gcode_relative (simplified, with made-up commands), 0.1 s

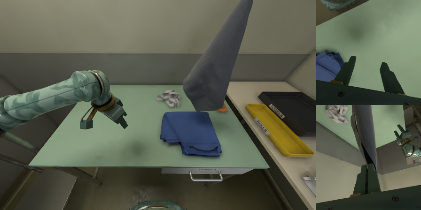R 524 -247 1396, 24 66 -71, -94 34 0, 2. L 414 164 1008, 13 -9 -99, 58 82 0, 51. Base. Head 0 45. Camera 147 1 1378, 71 0 -71, 0 -100 0

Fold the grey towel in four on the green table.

T1 G91 G1 X0.0 Y0.0 Z0.0 A0.0 B0.0 C0.0 S2.9
M100 (base) 1.1 23.3 0.0
